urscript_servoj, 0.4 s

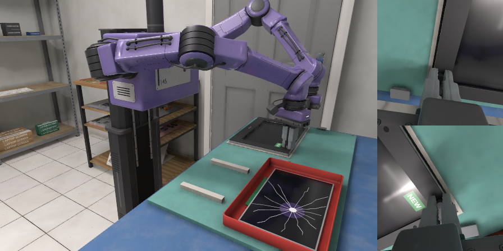R joints 102 -10 58 58 -37 -82 10, 535 88 41, 1 0 -100, 96 -30 1, 10. L joints 133 30 13 96 -29 -54 -53, 524 316 41, 0 0 -100, -100 -4 0, 9. Torso joints 714. Base. Camera 738 -745 400, -55 76 -35, 81 59 -1
servoj([1.7829, -0.1761, 1.0158, 1.0085, -0.6431, -1.4323, 0.1692]) # right
rq_move(229) # right
servoj([2.3259, 0.5246, 0.2339, 1.6714, -0.5120, -0.9502, -0.9237]) # left
rq_move(231) # left
set_torso([0.714])
set_base([0.000, 0.000, 0.0000])

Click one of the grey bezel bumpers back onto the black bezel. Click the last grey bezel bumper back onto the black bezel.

servoj([1.7305, -0.2093, 1.0018, 0.9277, -0.6445, -1.4349, 0.1348]) # right
rq_move(255) # right
servoj([2.2633, 0.5201, 0.2471, 1.6243, -0.5121, -0.9375, -0.9423]) # left
rq_move(254) # left
set_base([0.000, 0.000, 0.0001])
